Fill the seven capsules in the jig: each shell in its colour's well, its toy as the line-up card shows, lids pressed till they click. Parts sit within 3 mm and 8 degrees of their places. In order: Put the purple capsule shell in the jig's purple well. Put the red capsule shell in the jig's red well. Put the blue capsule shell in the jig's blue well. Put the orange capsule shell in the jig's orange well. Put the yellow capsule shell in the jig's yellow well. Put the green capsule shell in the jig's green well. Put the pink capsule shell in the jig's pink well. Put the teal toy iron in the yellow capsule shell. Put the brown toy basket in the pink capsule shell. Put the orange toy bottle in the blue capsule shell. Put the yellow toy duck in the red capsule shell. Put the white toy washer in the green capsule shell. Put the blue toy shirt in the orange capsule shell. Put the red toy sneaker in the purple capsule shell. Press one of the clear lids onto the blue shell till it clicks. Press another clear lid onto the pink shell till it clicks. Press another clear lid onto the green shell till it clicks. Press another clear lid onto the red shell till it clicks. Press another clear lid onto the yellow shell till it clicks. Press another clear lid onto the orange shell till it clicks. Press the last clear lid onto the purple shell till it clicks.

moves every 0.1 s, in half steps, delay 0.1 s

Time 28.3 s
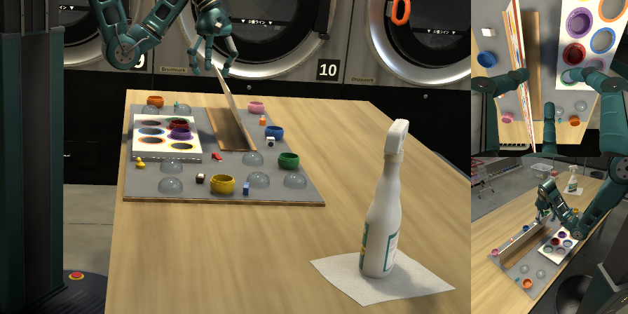C518 R493588708500600500407499536066t500459652i536521653m465520652e435579698

R603518526
R596546527
R586566523
R578582518
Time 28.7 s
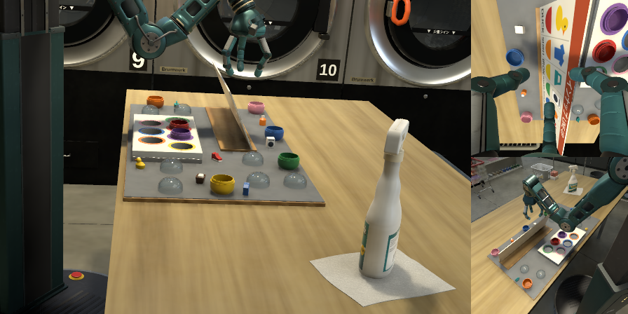C518 R515590713499600500407499537066t500459652i536521653m465520652e449572702

R570590516
R565594515
R561592515
R549578511
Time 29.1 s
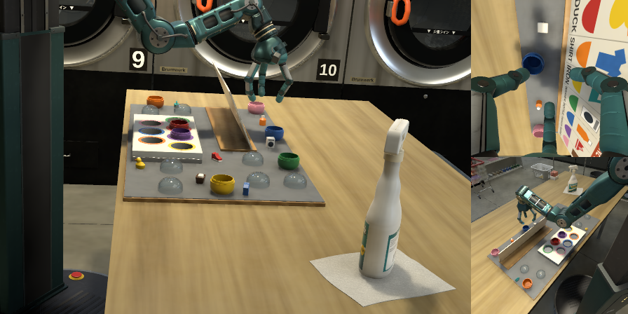C518 R531608716498600500407499537066t500459652i536521653m465520652e455568703

R535560507
R516534505
R503512502
hold
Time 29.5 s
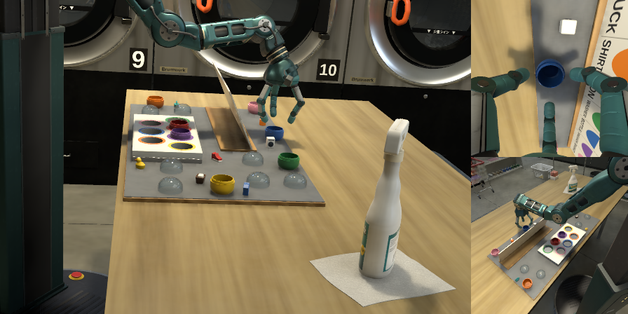C518 R539620718499600500407499537066t500459652i536521653m465520652e460564704

hold
R497520498
R495538497500498500500
R495542497
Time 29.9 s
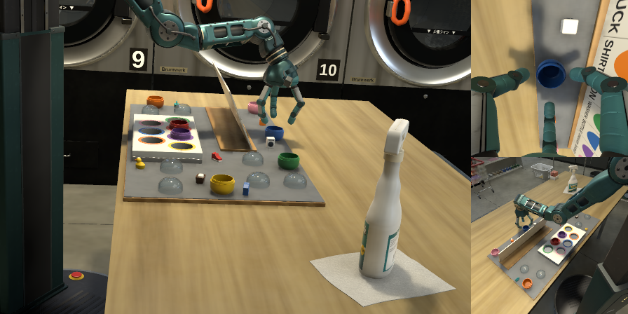C518 R539621718500600500407500537066t500459652i536521653m465520652e459565704

R498536499
R498522499
hold
R499500502
